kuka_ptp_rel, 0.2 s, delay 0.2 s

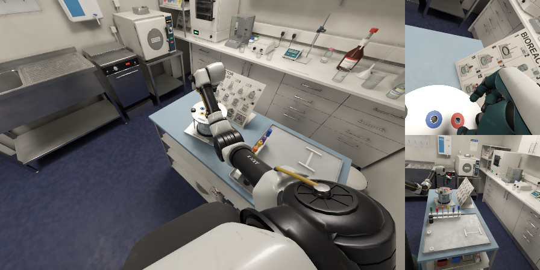R joints 49 10 70 -2 -83 13, 652 -343 226, 0 0 -100, 95 -32 0, 25, tips 15 19 124, 15 75 126, 6 43 74, -10 40 66, -21 39 60. Torso joints 449. Base. Head -25 50. Camera 63 -37 688, 58 -27 -77, -42 -91 0

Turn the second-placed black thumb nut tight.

PTP_REL {A1 -0.08, A2 -0.82, A3 1.19, A4 5.23, A5 -1.90, A6 -8.15}
GRIP(25.7)
